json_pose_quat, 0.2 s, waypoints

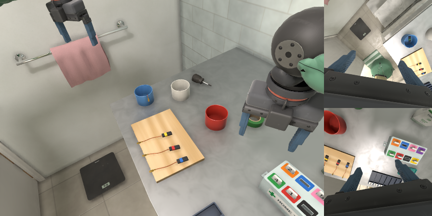R 667 -324 189, 0 0 -100, -11 -99 0, 85. L 825 281 271, 0 0 -100, 0 -100 0, 110. Camera 374 -254 542, 61 35 -71, 40 -91 -12
{"right": {"position": [0.667, -0.324, 0.189], "rotation": [0.001, -0.998, 0.055, 0.002], "gripper": 0.085}, "left": {"position": [0.825, 0.281, 0.271], "rotation": [0.001, -1.000, 0.000, 0.001], "gripper": 0.110}}

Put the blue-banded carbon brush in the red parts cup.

{"right": {"position": [0.663, -0.294, 0.178], "rotation": [0.001, -0.992, 0.125, 0.002], "gripper": 0.074}, "left": {"rotation": [0.000, -1.000, 0.000, 0.001]}}
